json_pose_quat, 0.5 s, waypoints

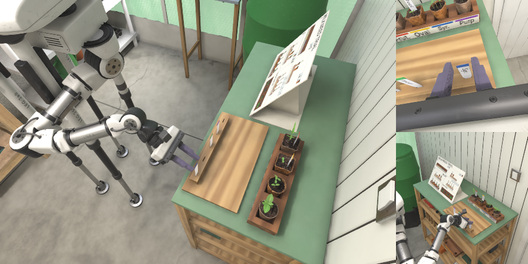R 640 -233 113, 82 -10 -57, -13 -99 -1, 32. Base. Camera 798 -558 802, -21 53 -82, 95 31 -5
{"arm": {"position": [0.640, -0.233, 0.113], "rotation": [0.025, 0.883, -0.059, 0.465], "gripper": 0.032}, "base": [0.000, 0.000, 0.000]}

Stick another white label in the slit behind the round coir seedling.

{"arm": {"position": [0.655, -0.234, 0.091], "rotation": [0.025, 0.885, -0.059, 0.461]}}
